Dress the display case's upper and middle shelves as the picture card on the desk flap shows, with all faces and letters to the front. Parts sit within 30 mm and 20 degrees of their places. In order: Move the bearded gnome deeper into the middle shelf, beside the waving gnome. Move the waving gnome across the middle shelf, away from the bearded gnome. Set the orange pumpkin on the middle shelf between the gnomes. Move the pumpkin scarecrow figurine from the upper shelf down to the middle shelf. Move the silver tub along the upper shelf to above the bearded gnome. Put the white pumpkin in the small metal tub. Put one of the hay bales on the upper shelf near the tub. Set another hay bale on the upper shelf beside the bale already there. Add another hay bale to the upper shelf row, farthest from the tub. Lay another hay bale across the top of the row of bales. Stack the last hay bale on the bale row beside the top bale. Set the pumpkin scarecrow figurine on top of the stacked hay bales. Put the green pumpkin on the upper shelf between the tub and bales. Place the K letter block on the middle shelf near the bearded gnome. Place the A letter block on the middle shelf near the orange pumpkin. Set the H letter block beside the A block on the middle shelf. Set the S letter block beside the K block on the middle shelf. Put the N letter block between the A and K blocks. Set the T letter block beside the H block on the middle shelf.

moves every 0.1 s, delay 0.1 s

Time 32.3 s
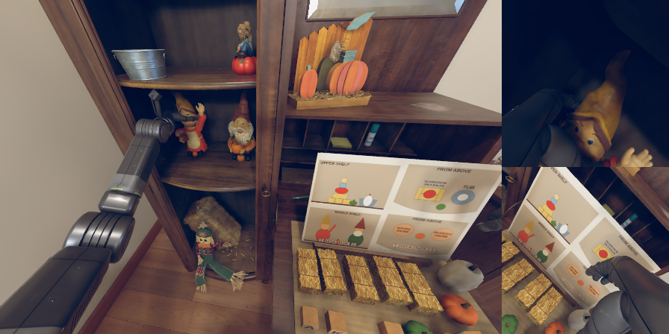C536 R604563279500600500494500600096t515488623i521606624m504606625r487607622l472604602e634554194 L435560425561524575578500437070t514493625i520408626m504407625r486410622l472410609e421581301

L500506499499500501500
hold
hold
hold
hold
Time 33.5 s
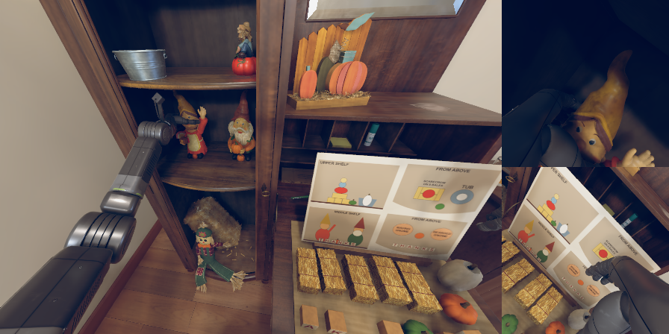C536 R604563279500600500494500600096t515488623i521606624m504606625r487607622l472604602e634554194 L436563426561526575578500437076t515497625i520406626m504406625r487408622l473409608e421581301

Lt499513499i501489497m500490500r500491500l500491496
Lt500516497i501487495m500488499r501488500l500491496
Lt501510498i501492496m500493499l499493496
Lt501503499i501494497m500498500
Li500498499
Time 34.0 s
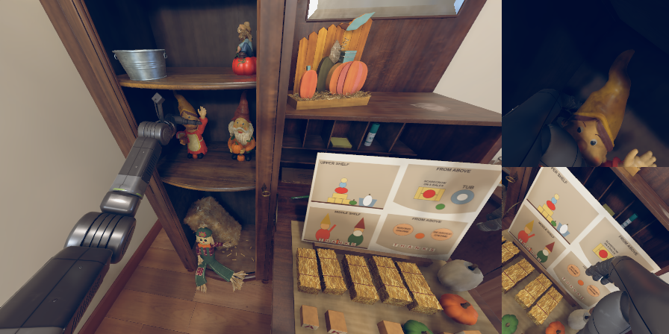C536 R604563279500600500494500600096t515488623i521606624m504606625r487607622l472604602e634554194 L436563426561526575578500437096t515512623i521395624m504393625r487395622l472398604e421581301

Li500499500
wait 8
L499498499
hold
hold
L498498498
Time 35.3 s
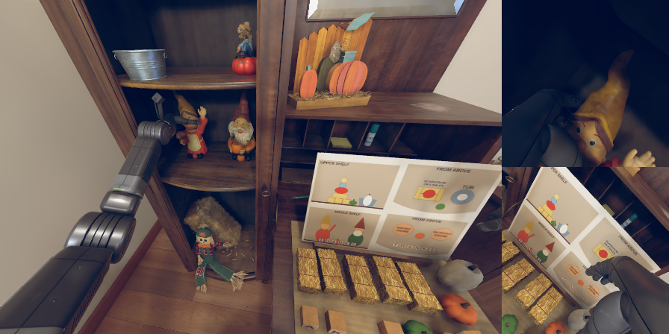C536 R604563279500600500494500600096t515488623i521606624m504606625r487607622l472604602e634554194 L436563426561526575578500437096t515512623i521394624m504393625r488394622l472398603e421581301

L494495490l500498499
L489493481
L487493471501498501500
L490496464501497502500e478524480
L499501460500499504500e477524478
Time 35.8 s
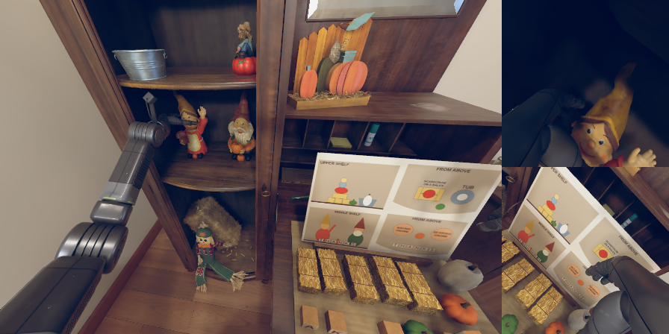C536 R604563279500600500494500600096t515488623i521606624m504606625r487607622l472604602e634554194 L432561418559526576579501438096t515512623i521394624m504393625r488394622l472396602e416586298

L506505458498503505500
L514509455497507506500
L519509453496510507500
L527509451495512508500
L531507451494513508500
